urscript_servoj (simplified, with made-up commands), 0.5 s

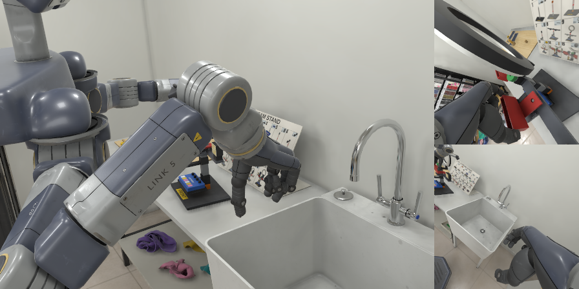R joints 97 87 -55 110 114 -88 -4, 348 -330 496, -8 16 -98, 90 43 0, 55, tips 15 12 124, 23 82 126, 6 82 125, -10 40 66, -22 39 59. L joints 60 79 -89 53 42 -99 80, 452 599 278, -32 -2 -95, 7 -100 0, 51, tips 15 -3 124, 15 -93 126, 6 -45 62, -10 -43 56, -22 -42 51. Torso joints 743. Base. Camera 138 -912 828, 24 90 -36, 96 -28 -8
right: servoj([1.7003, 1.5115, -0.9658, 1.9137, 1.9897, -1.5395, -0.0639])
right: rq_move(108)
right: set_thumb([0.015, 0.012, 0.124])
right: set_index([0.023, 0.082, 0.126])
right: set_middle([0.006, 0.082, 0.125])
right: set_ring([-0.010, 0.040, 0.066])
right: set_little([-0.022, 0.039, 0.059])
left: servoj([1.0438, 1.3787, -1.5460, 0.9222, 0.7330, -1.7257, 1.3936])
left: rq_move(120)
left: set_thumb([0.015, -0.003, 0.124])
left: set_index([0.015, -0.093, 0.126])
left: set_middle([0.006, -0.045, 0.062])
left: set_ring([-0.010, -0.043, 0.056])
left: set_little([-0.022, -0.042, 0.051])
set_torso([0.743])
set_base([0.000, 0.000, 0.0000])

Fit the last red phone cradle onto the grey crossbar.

right: set_little([-0.021, 0.039, 0.058])
left: servoj([1.0428, 1.3760, -1.5700, 0.9175, 0.7473, -1.7080, 1.4064])
left: rq_move(162)
left: set_thumb([0.016, -0.019, 0.125])
left: set_index([0.015, -0.078, 0.126])
left: set_ring([-0.011, -0.043, 0.056])
left: set_little([-0.022, -0.042, 0.050])
set_base([0.000, 0.000, 0.0001])
